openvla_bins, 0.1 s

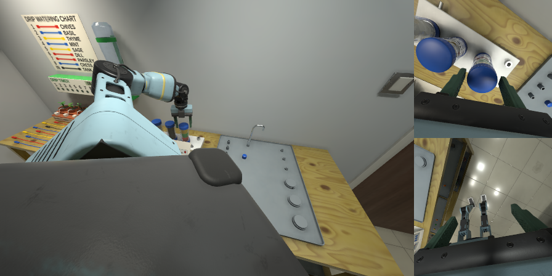R 293 290 58, 0 77 64, 41 58 -71, 110. L -136 -74 809, 0 77 64, 100 -4 5, 68. Base. Head 66 39. Camera 609, 0 -77 -63

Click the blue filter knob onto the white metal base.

128 128 128 128 128 128 255 129 114 117 128 125 126 101 128 128 128 128 128
